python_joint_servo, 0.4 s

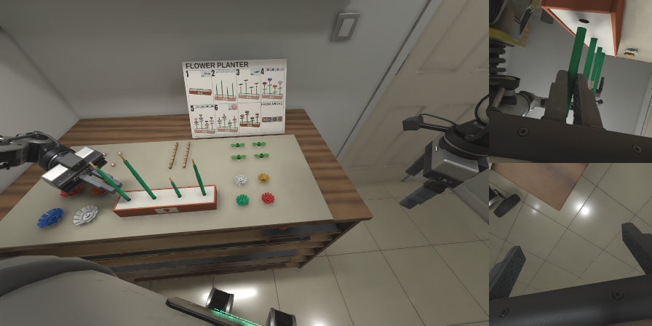R joints 114 60 -122 102 -80 77 -28, 439 -310 141, 0 0 -100, 91 -41 0, 110. L joints 76 95 -109 82 -22 93 -127, 262 411 115, -6 -92 -38, 100 -7 0, 8. Torso joints 436. Base. Camera 117 20 468, 65 17 -74, 26 -97 0
right.servo_j([1.997, 1.039, -2.125, 1.786, -1.400, 1.348, -0.482])
right.gripper.move(0.110)
left.servo_j([1.329, 1.655, -1.895, 1.430, -0.390, 1.623, -2.208])
left.gripper.move(0.008)
torso.move(0.436)
base.move(0.000, 0.000, 0.000)

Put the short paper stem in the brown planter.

left.servo_j([1.313, 1.640, -1.910, 1.418, -0.381, 1.610, -2.234])
left.gripper.move(0.000)
